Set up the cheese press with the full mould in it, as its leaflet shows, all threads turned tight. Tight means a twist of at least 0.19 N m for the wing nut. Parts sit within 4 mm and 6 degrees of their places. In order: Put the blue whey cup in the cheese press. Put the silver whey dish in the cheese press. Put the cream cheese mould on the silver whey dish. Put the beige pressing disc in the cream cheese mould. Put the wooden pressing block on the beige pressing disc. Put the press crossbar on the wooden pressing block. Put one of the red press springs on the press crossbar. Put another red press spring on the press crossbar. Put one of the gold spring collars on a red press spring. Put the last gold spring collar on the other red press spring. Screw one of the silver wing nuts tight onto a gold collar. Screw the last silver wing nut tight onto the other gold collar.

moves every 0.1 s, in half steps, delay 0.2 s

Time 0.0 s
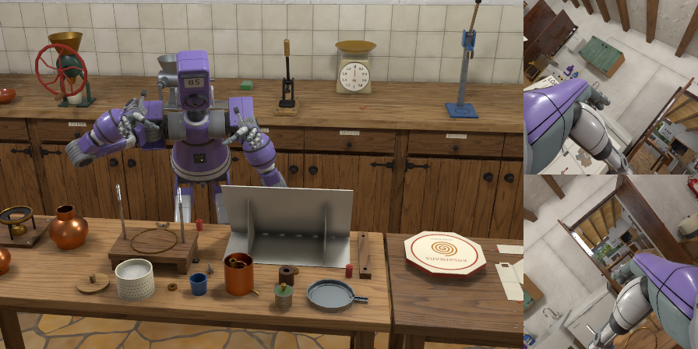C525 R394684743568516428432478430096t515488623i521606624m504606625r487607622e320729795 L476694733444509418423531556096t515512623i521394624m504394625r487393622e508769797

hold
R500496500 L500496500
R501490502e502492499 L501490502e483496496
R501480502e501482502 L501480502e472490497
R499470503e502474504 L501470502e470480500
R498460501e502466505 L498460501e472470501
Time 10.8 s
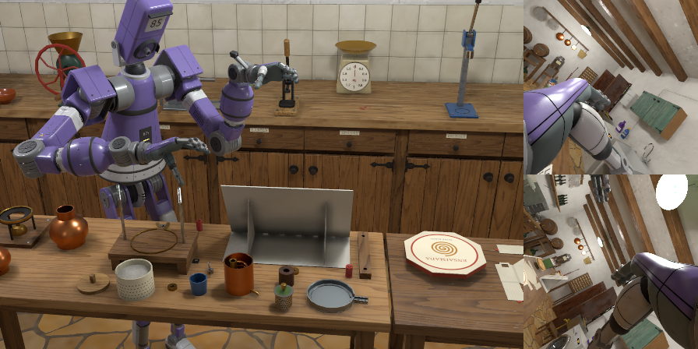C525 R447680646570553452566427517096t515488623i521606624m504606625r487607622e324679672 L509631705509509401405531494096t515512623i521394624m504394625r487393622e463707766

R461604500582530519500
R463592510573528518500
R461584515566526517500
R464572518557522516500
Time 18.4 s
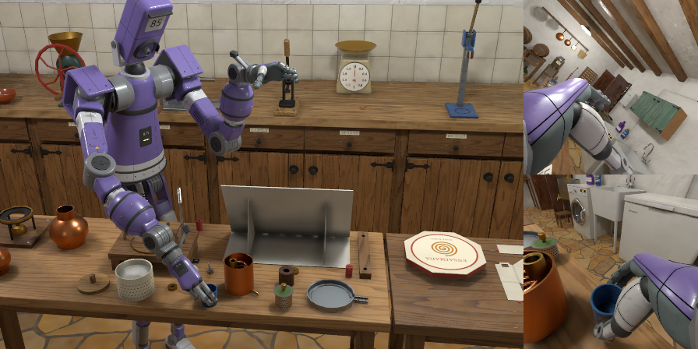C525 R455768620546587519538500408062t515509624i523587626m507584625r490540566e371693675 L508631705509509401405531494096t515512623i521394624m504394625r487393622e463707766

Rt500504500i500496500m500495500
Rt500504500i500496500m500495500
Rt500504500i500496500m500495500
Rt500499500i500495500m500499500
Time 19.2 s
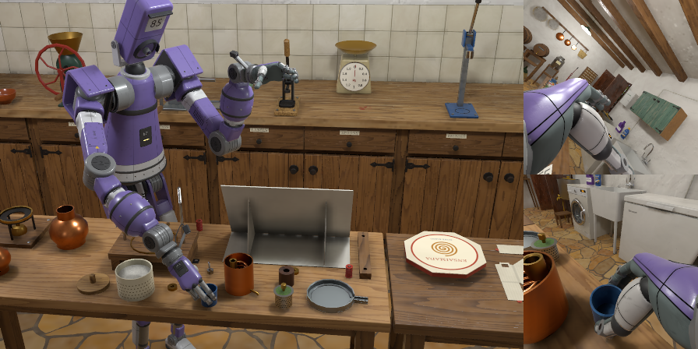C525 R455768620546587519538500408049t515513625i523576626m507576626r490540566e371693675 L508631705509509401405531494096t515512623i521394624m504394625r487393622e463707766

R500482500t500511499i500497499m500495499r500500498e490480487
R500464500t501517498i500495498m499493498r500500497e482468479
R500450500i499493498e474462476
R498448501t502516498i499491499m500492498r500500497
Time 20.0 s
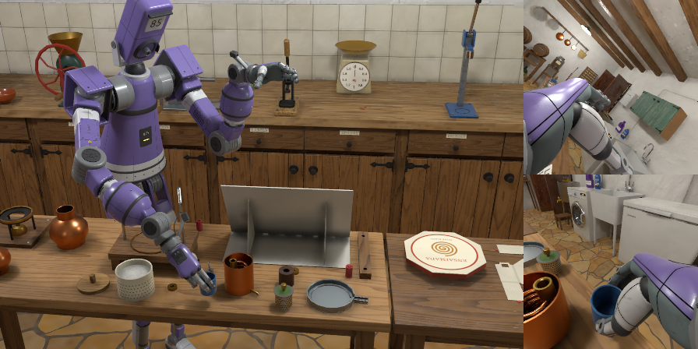C525 R455757620546587518538499407045t515514624i524574626m506574625r490540561e366685670 L508631705509509401405531494096t515512623i521394624m504394625r487393622e463707766

R500496500
R500480500r500501498
R500456500
R500428500
R500408500r500501498
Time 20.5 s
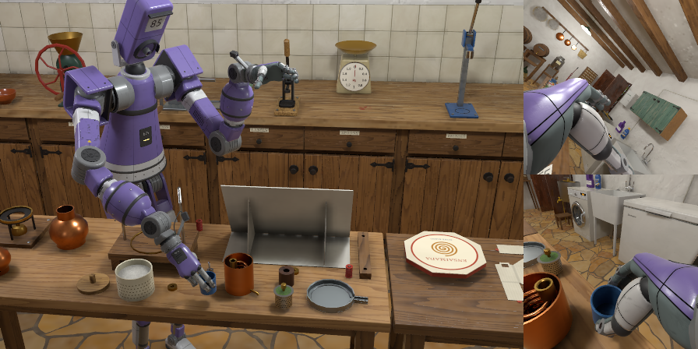C525 R455756620546587519538500408045t515514624i524574626m506574625r490541558e365685670 L509631705509509401405531494096t515512623i521394624m504394625r487393622e463707766

R500392500e468444481
R499392503e474442485
R500390500e477446488
R500386500e481450491
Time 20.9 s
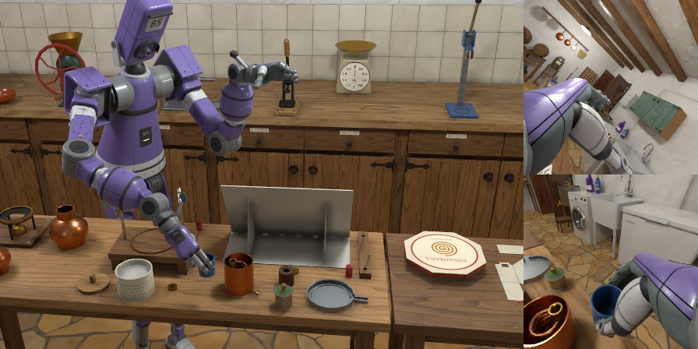C525 R455738620546587518538499407045t515514624i524574626m506574625r490543556e359676667 L508631705509509401405531494096t515512623i521394624m504394625r487393622e463707766

R501392502e486454493
R500384500e489450496
R500386500e494452496
R500390500e497456499
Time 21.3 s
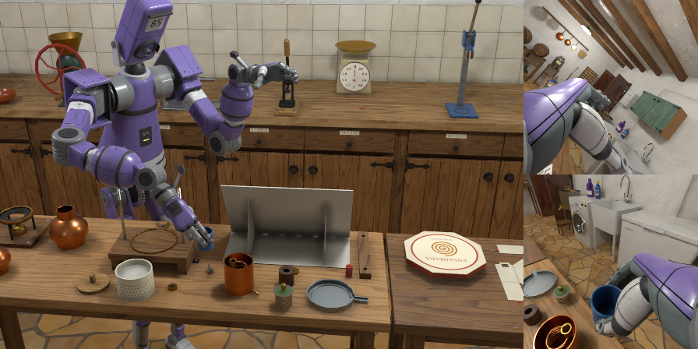C525 R455716620546587518538499407045t515514624i524574626m506574625r490543555e355665665 L509631704509509401405531494096t515512623i521394624m504394625r487393622e463707766

R500394500e502458499
R500394500e505458502
R500424500e507468501
R500444500
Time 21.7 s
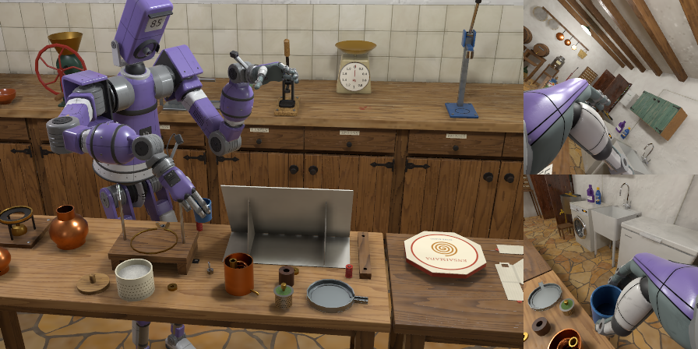C525 R455692620546587518538499408045t515514624i524574626m506574625r490543555e354656664 L508631705509509401405531494096t515512623i521394624m504394625r487393622e463707766

R500472500
hold
hold
hold
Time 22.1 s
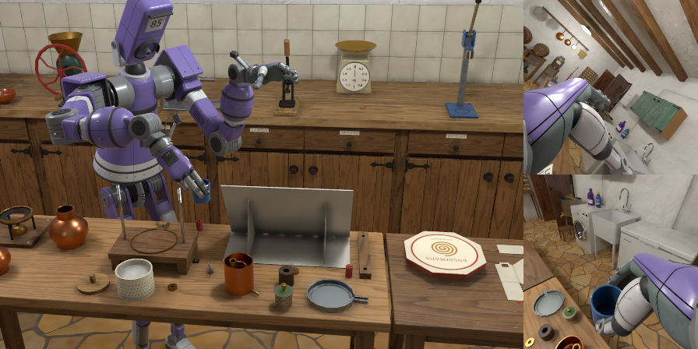C525 R455680620546587518538500408045t515514624i524574626m506574625r490543555e355651664 L509631705509509401405531494096t515512623i521394624m504394625r487393622e463707766

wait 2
B500501499
B500503496
B500506493
B500508490
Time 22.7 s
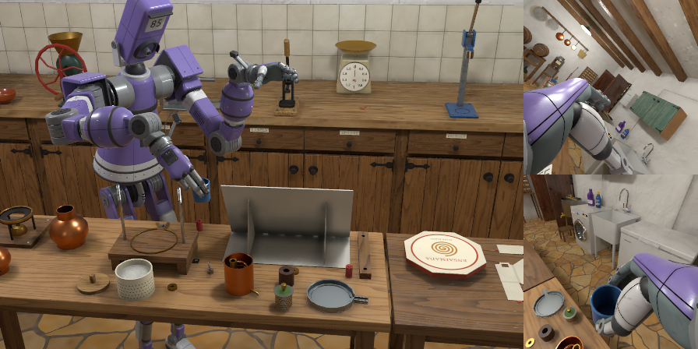C525 R455680620546587518538500407045t515514624i524574626m506574625r490543555e355651665 L508631704509509401405531495096t515512623i521394624m504394625r487393622e463707766

B500510488
B500512486
B501514483
B501516480
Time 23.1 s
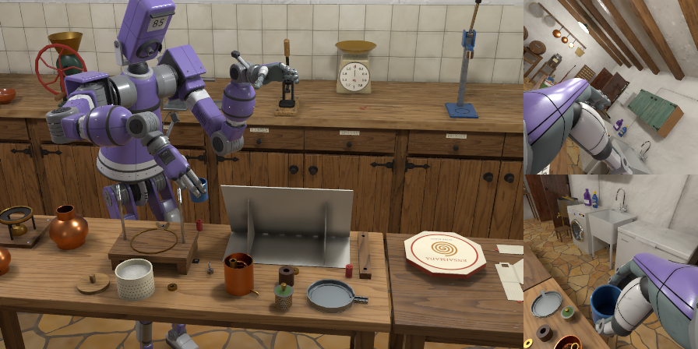C525 R452680621547587517535500406045t515514624i524574626m506574625r490543555e354651667 L509631703506509401405531497096t515512623i521394624m504394625r487393622e465707766

B501519477
B501521474
B501523472
B501524469
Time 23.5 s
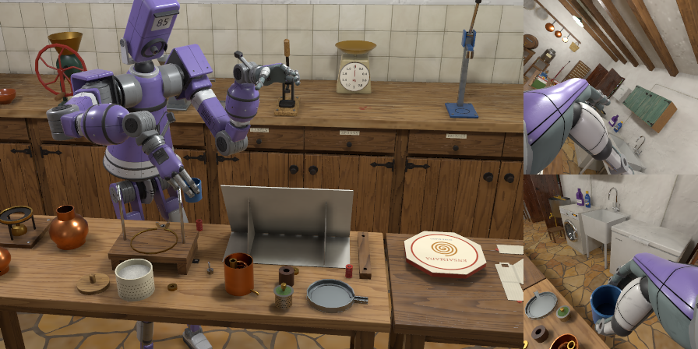C525 R447680621548587514529500404045t515514624i524574626m506574625r490543555e352651676 L509631700499509400405531504096t515512623i521394624m504394625r487393622e471707766

B501526468
B501528465
Rm500494499 B502530463
B502531461
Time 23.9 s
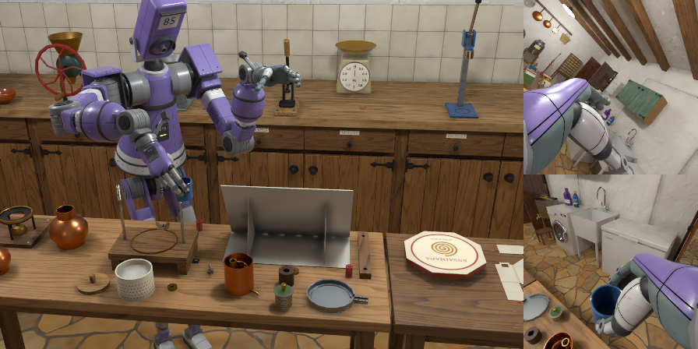C525 R441680623549587510521500402045t515514624i524574626m506574625r490543555e351651683 L509631696491509401406531512096t515512623i521394624m504394625r487393622e475707765

B502533460
B502534459
B502535457
B502536455
